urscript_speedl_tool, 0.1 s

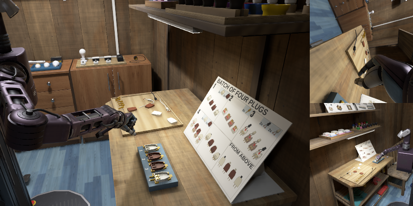R -99 512 819, 55 82 18, -17 -11 98, 2, tips 13 29 105, 13 50 105, 6 36 62, -8 34 56, -18 33 50. Base. Camera 587, -1 42 91, 100 2 0

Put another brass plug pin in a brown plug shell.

speedl(in_tool([0.053, 0.282, 0.000, 0.01, -0.15, -0.07]), a=5)
rq_move(249)
set_thumb([0.000, 0.000, 0.000])
set_index([0.000, 0.000, 0.000])
set_middle([0.000, 0.000, 0.000])
set_ring([0.000, 0.000, 0.000])
set_little([0.000, 0.000, 0.000])
set_base([0.000, 0.000, 0.00])
